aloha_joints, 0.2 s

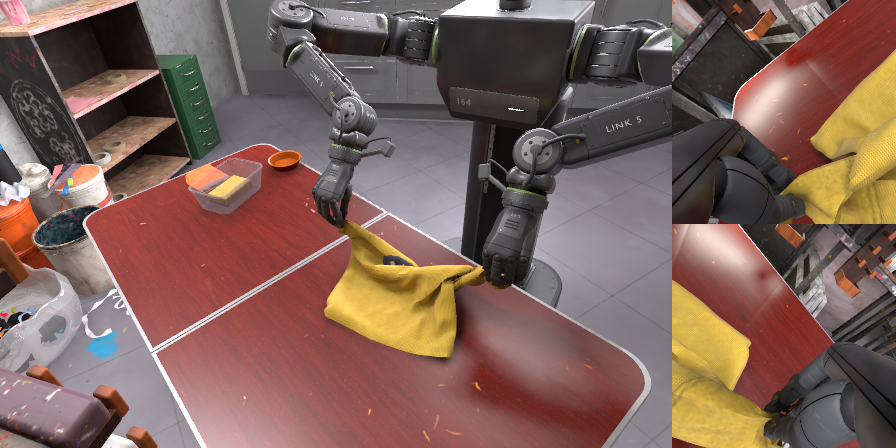R joints 113 43 -126 120 53 -58 91, 512 -149 110, 0 0 -100, 100 1 0, 0, tips 12 33 105, 19 44 106, 2 40 106, -10 38 103, -23 40 92. L joints 113 45 -126 121 53 -58 90, 511 161 108, 0 0 -100, -100 0 0, 0, tips 12 -31 105, 18 -42 105, 4 -42 106, -10 -39 103, -23 -40 92. Torso joints 571. Base. Camera 1036 291 619, -60 -52 -60, -59 80 -10
[1.972, 0.789, -2.206, 2.109, 0.919, -1.019, 1.573, 0.00, 0.012, -0.031, 0.105, 0.018, -0.042, 0.105, 0.004, -0.042, 0.106, -0.010, -0.039, 0.103, -0.023, -0.040, 0.092, 1.972, 0.753, -2.200, 2.101, 0.929, -1.021, 1.588, 0.00, 0.012, 0.033, 0.105, 0.019, 0.044, 0.106, 0.002, 0.040, 0.106, -0.010, 0.038, 0.103, -0.023, 0.040, 0.092, 0.571, 0.000, 0.000, 0.000]

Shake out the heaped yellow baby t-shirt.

[1.881, 0.777, -2.175, 2.052, 0.864, -1.007, 1.569, 0.00, 0.018, -0.069, 0.080, 0.015, -0.019, 0.093, 0.004, -0.029, 0.098, -0.010, -0.039, 0.102, -0.023, -0.041, 0.092, 1.911, 0.728, -2.211, 2.047, 0.868, -0.989, 1.622, 0.00, 0.018, 0.071, 0.080, 0.015, 0.021, 0.094, 0.005, 0.027, 0.098, -0.010, 0.038, 0.103, -0.023, 0.040, 0.092, 0.571, 0.000, 0.000, 0.000]
